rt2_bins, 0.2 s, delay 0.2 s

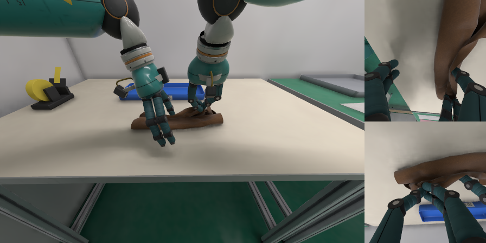R 524 -57 60, 38 0 -92, 2 100 0, 0, tips 0 -7 146, 12 3 147, -12 3 147. L 457 34 38, -6 -33 -94, 100 -3 -5, 108, tips 0 63 146, 12 -62 147, -12 -62 147. Base. Head 0 34. Camera 195 0 224, 83 0 -56, 0 -100 0

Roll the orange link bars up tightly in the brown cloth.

0 124 128 125 128 128 128 255 128 128 128 128 128 128 128 128 128 125 128 127 128 127 128 36 128 128 128 128 128 128 128 128 128 128 128 128 128 128
